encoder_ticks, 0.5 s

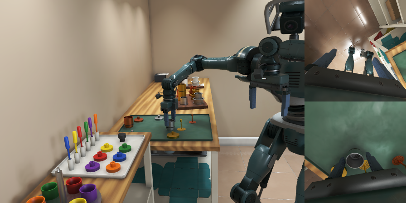R joints 83 83 -97 103 -94 76 -94, 391 -448 47, 2 0 -100, -91 -42 -1, 63. L joints 110 42 -90 112 -71 97 -108, 391 143 252, 0 0 -100, 0 -100 0, 110. Torso joints 340. Base. Camera 1172 691 536, -49 -83 -26, -85 53 -7
2997,2990,941,3223,975,2911,982,63,3298,2521,1027,3325,1240,3148,817,110,340,0,0,2048

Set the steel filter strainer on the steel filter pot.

2997,2989,941,3223,976,2911,982,45,3298,2521,1027,3325,1240,3148,817,110,340,0,0,2048
